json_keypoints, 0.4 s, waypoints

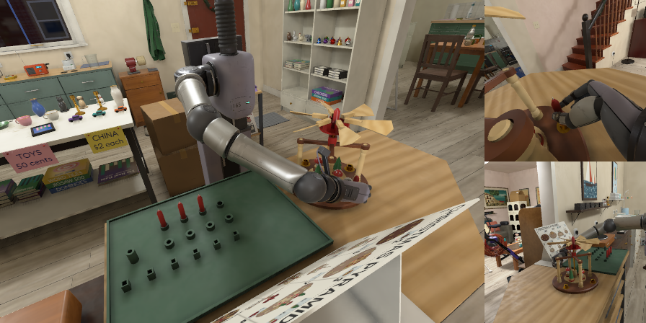R 561 119 70, -52 71 -48, 83 56 -7, 4, tips 12 26 105, 13 48 106, 5 37 58, -8 35 51. Base. Camera 869 -360 485, -76 35 -54, 46 89 -7
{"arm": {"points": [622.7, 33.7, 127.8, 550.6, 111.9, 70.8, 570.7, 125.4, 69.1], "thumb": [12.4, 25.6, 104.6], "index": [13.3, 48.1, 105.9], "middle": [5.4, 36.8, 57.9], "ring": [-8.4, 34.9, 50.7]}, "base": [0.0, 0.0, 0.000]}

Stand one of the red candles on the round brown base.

{"arm": {"points": [622.4, 34.0, 117.1, 552.0, 113.2, 59.9, 568.6, 124.4, 58.5], "thumb": [12.7, 30.6, 103.5], "index": [13.7, 43.9, 104.4], "middle": [5.3, 36.8, 57.8], "ring": [-8.4, 34.9, 50.6]}, "base": [-0.1, 0.2, 0.000]}
